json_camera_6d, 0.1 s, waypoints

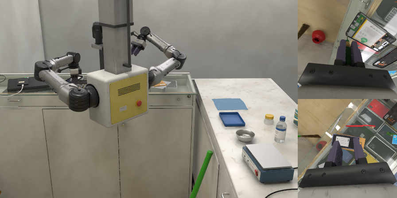R -110 -326 2544, -51 84 -20, -74 -31 59, 28. L -499 -114 2452, 1 93 36, -22 -35 91, 11. Base. Camera 866, -1 -93 -36
{"right": {"position": [-0.110, -0.326, 2.544], "rotation": [-0.436, -0.447, -0.781, -0.743, -0.311, 0.593], "gripper": 0.028}, "left": {"position": [-0.499, -0.114, 2.452], "rotation": [-0.975, 0.085, -0.204, -0.221, -0.353, 0.909], "gripper": 0.011}, "base": [0.000, 0.000, 0.000]}

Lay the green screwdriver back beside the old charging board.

{"right": {"position": [-0.109, -0.326, 2.544], "rotation": [-0.429, -0.450, -0.783, -0.746, -0.312, 0.588], "gripper": 0.028}, "left": {"position": [-0.499, -0.107, 2.453], "rotation": [-0.961, -0.097, 0.260, 0.278, -0.350, 0.894], "gripper": 0.000}, "base": [0.000, 0.000, 0.000]}
